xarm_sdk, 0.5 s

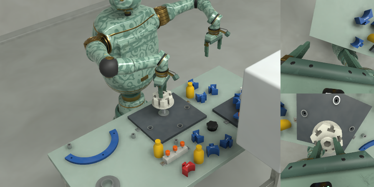R 390 -89 140, -2 -1 -100, 39 -92 0, 38. L 331 410 149, 0 -1 -100, 0 -100 1, 110. Base. Camera 1457 -1113 1244, -62 51 -59, 68 73 -8
right.set_servo_cartesian([389.6, -88.9, 140.3, -179.8, 1.2, 22.8])
right.set_gripper_position(291)
left.set_servo_cartesian([331.0, 409.6, 149.4, 179.3, 0.2, -0.1])
left.set_gripper_position(850)
base.move(0.0, 0.0, 0.0)

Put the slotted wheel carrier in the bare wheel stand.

right.set_servo_cartesian([389.5, -88.8, 129.1, -179.8, 1.1, 22.8])
right.set_gripper_position(212)
left.set_servo_cartesian([330.9, 409.4, 149.6, 179.3, 0.2, -0.1])
base.move(-0.1, -0.2, 0.0)
